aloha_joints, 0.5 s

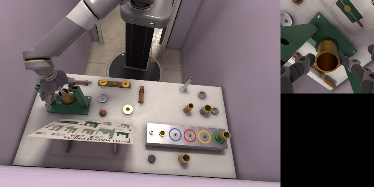R joints 1 56 -42 79 19 71 -27, 645 -288 965, 0 0 -100, 73 -68 0, 50, tips 0 -38 175, 30 95 176, 0 35 178, -30 95 176. Torso joints 828. Base. Camera 951 95 1771, -43 0 -90, -17 98 8
[0.016, 0.970, -0.731, 1.373, 0.338, 1.246, -0.463, 0.33, 0.000, -0.038, 0.175, 0.030, 0.095, 0.176, 0.000, 0.035, 0.178, -0.030, 0.095, 0.176, 0.828, 0.000, 0.000, 0.000]

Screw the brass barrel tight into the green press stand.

[0.155, 0.891, -0.481, 1.372, 0.129, 1.159, -1.219, 0.37, 0.000, -0.040, 0.175, 0.030, 0.115, 0.165, 0.000, 0.038, 0.178, -0.030, 0.115, 0.165, 0.828, 0.000, 0.000, 0.000]
